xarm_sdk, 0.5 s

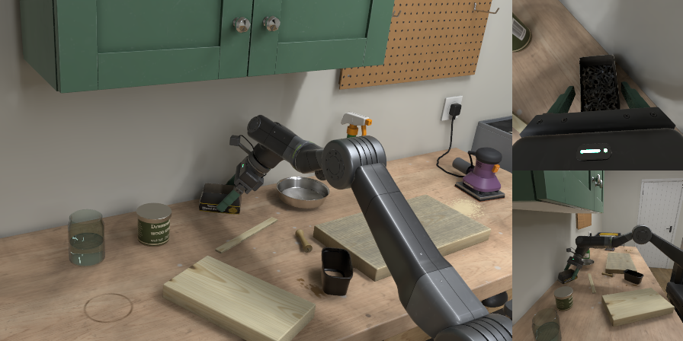R 74 -822 29, 50 -34 -80, -57 -82 0, 87. Camera 857 450 782, -52 -75 -41, -84 54 9
arm.set_servo_cartesian([74.2, -821.7, 28.8, -179.8, -37.0, -34.5])
arm.set_gripper_position(675)

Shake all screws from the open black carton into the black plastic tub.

arm.set_servo_cartesian([76.8, -823.9, 22.7, -179.8, -37.0, -34.6])
arm.set_gripper_position(644)
